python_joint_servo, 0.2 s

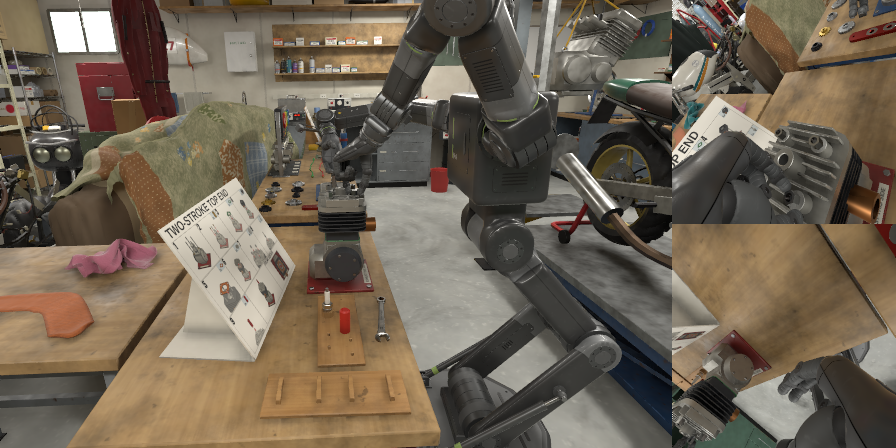R joints 102 71 -107 81 -33 89 -100, 411 -304 264, -26 97 0, 2 1 -100, 66, tips 15 6 124, 24 87 125, 6 88 126, -10 40 66, -21 39 59. L joints 148 31 -137 138 71 -33 79, 347 70 254, 0 0 -100, -83 56 0, 9, tips 15 -30 124, 15 -64 126, 6 -43 74, -10 -40 66, -21 -39 60. Torso joints 295. Base. Camera 364 1035 499, 3 -94 -33, -100 -3 -2
right.servo_j([1.774, 1.237, -1.874, 1.422, -0.574, 1.549, -1.753])
right.gripper.move(0.066)
right.move_thumb(0.015, 0.006, 0.124)
right.move_index(0.024, 0.087, 0.125)
right.move_middle(0.006, 0.088, 0.126)
right.move_ring(-0.010, 0.040, 0.066)
right.move_little(-0.021, 0.039, 0.059)
left.servo_j([2.576, 0.540, -2.383, 2.402, 1.239, -0.583, 1.383])
left.gripper.move(0.009)
left.move_thumb(0.015, -0.030, 0.124)
left.move_index(0.015, -0.064, 0.126)
left.move_middle(0.006, -0.043, 0.074)
left.move_ring(-0.010, -0.040, 0.066)
left.move_little(-0.021, -0.039, 0.060)
torso.move(0.295)
base.move(0.000, 0.000, 0.000)

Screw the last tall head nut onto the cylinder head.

right.servo_j([1.770, 1.236, -1.875, 1.418, -0.573, 1.549, -1.758])
right.move_thumb(0.014, 0.006, 0.125)
right.move_middle(0.006, 0.088, 0.125)
right.move_ring(-0.010, 0.040, 0.065)
left.servo_j([2.487, 0.473, -2.219, 2.418, 1.245, -0.930, 1.805])
left.move_index(0.015, -0.063, 0.126)
left.move_ring(-0.010, -0.040, 0.065)
left.move_little(-0.021, -0.039, 0.059)
torso.move(0.296)
